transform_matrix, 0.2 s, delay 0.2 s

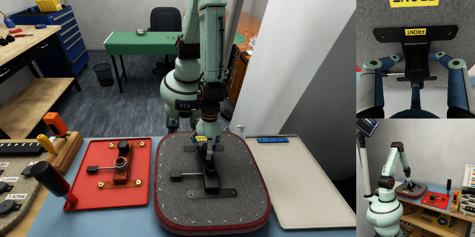R 458 49 123, 22 2 -98, 50 86 13, 59, tips 0 -37 146, 33 19 146, -32 19 146. Base. Camera 866 -80 679, -73 2 -68, 2 100 1
matrix: -0.840 0.497 0.218 0.458 0.513 0.858 0.018 0.049 -0.178 0.127 -0.976 0.123; gripper: 0.059; thumb: 0.000 -0.037 0.146; index: 0.033 0.019 0.146; middle: -0.032 0.019 0.146
base: 0.000 0.000 0.000

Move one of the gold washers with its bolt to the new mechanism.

matrix: -0.840 0.497 0.219 0.457 0.513 0.858 0.018 0.048 -0.179 0.127 -0.976 0.148; thumb: 0.000 -0.038 0.146; index: 0.032 0.019 0.146; middle: -0.033 0.019 0.146
